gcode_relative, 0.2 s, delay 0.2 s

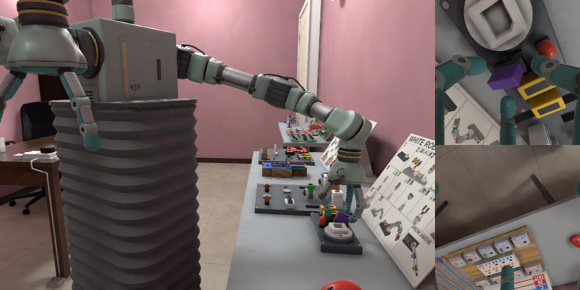R 329 -381 349, 0 0 -100, 49 87 0, 142, tips 0 -82 147, 71 41 147, -71 41 147. L 605 235 70, -3 -3 -100, -90 -43 4, 53, tips 0 36 147, 29 -16 146, -30 -17 146. Base. Camera 763 -602 413, -56 81 -18, 82 57 -2

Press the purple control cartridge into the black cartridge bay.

T2 G91 G1 X0.6 Y0.3 Z7.5 A0.0 B0.0 C0.0 S38.2
T2 M100 (thumb) 0.0 -2.3 -0.1
T2 M100 (index) -2.9 1.5 0.0
T2 M100 (middle) 2.9 1.6 0.1
